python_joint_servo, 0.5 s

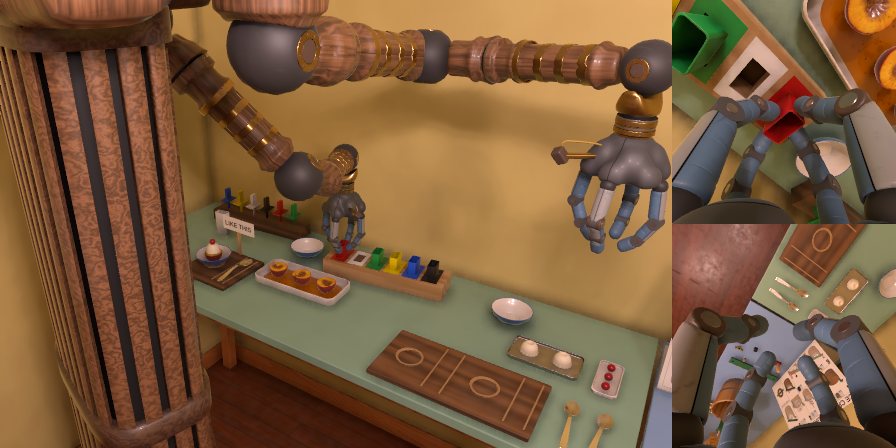R joints -19 82 87 110 -83 -96 -96, 554 -548 470, 0 0 -100, 100 9 0, 55, tips 0 -37 179, 27 0 179, 0 37 179, -27 0 179. L joints -50 44 96 84 -45 -82 -13, 644 263 90, 0 1 -100, -90 -44 0, 40, tips 0 29 179, 20 0 178, 0 -30 179, -20 0 178. Torso joints 587. Base. Camera -351 -918 898, 57 70 -43, 78 -63 1
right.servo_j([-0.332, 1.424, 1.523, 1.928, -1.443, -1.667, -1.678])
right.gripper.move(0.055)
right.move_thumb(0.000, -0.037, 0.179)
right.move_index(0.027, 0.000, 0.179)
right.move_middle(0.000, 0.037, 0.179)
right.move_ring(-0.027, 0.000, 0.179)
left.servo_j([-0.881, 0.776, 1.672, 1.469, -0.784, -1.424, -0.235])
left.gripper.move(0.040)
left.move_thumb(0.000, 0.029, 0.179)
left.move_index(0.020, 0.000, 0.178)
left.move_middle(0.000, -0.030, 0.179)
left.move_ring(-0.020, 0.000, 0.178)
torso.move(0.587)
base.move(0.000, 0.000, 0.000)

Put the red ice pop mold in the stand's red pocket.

right.move_ring(-0.028, 0.000, 0.179)
left.gripper.move(0.052)
left.move_thumb(0.000, 0.037, 0.177)
left.move_index(0.025, 0.000, 0.178)
left.move_middle(0.000, -0.036, 0.179)
left.move_ring(-0.025, 0.000, 0.178)
